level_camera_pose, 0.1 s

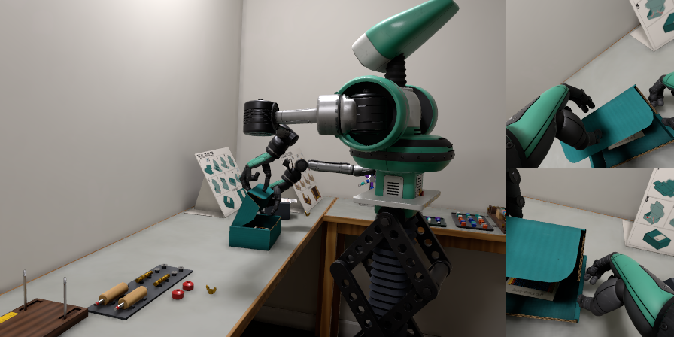R 77 409 1791, -12 90 -42, -89 9 45, 28, tips 18 24 125, 23 67 125, 6 67 125, -10 40 65, -21 40 58. L 27 299 1675, 1 100 -1, 98 -1 -22, 41, tips 15 -19 124, 24 -75 125, 6 -75 125, -10 -40 66, -22 -39 60. Base. Camera 1292, 1 14 99, 100 -5 0
R519602698488590458411509545028t500500500i500500500m500500500r500500500l500500500 L507575669501600499598499478041t500500500i500500500m500500500r500500500l500500500 B500500500

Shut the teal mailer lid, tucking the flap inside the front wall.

R520606697488590459411509545023t492505500r500500501l500500502 L511580668481598503596519478042t500500501
